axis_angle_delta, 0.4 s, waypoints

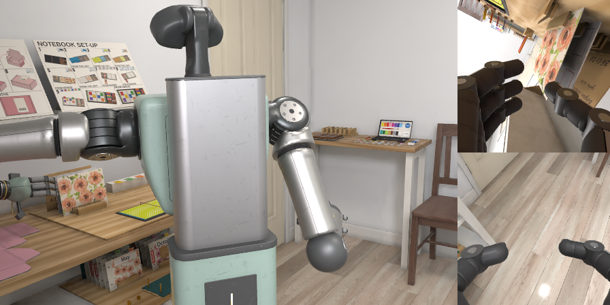R 386 -500 729, 78 -35 -53, -41 -91 0, 48, tips 0 -34 129, 23 103 129, 0 32 131, -23 100 131. L 539 413 922, 58 -78 -23, 68 62 -39, 22, tips 0 21 145, 23 -19 146, 0 -19 146, -23 -19 146. Base. Camera -1006 245 1300, 94 -28 -19, -29 -96 -3

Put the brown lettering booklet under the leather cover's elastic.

right position: 0.0 0.0 0.0; gripper: 4.8; thumb: 0.0 0.0 0.0; index: 0.0 0.0 0.0; middle: 0.0 0.1 -0.1; ring: 0.0 0.3 -0.3
left position: 8.6 7.5 0.1; rotation: -0.05 -0.98 -0.21 21.2; gripper: 2.2; thumb: 0.0 0.0 0.0; index: 0.0 0.0 0.0; middle: 0.0 -0.1 0.0; ring: 0.0 -0.1 0.0
base: 0.0 0.0 0.0
